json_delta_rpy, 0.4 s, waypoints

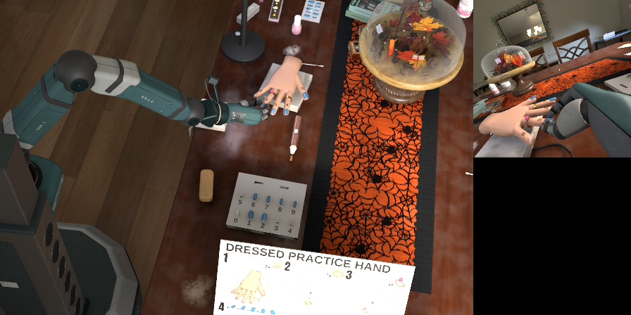R 362 -637 72, 78 -40 -47, -45 -89 0, 2, tips 15 34 124, 16 59 126, 7 44 72. Base. Camera -926 -656 1615, 58 4 -81, 10 -99 2

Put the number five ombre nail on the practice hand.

{"arm": {"position": {"x": 0.1, "y": -0.1, "z": -0.2}, "grip": 0.07, "thumb": {"thumb_x": 0.0, "thumb_y": -3.0, "thumb_z": 0.0}, "index": {"index_x": -0.9, "index_y": 3.9, "index_z": -0.2}, "middle": {"middle_x": -0.1, "middle_y": -0.1, "middle_z": 0.7}}, "base": {"forward": 0.3, "left": 0.0, "turn_left": 0.0}}
